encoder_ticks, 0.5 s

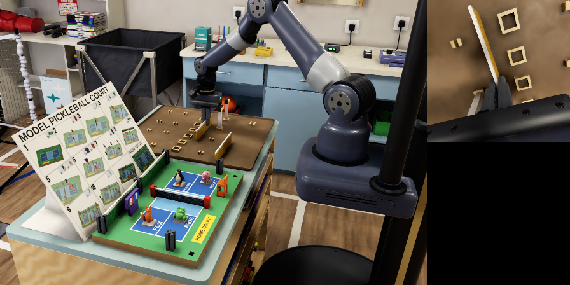R joints 26 59 68 0 53 -114, 552 -237 39, 0 0 -100, 100 -2 0, 3. Torso joints 441. Base. Camera 120 1118 656, 25 -86 -44, -96 -29 1
2340,2717,2826,2045,2648,748,3,441,0,0,2048

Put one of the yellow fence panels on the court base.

2329,2602,2834,2045,2755,793,0,441,0,0,2048
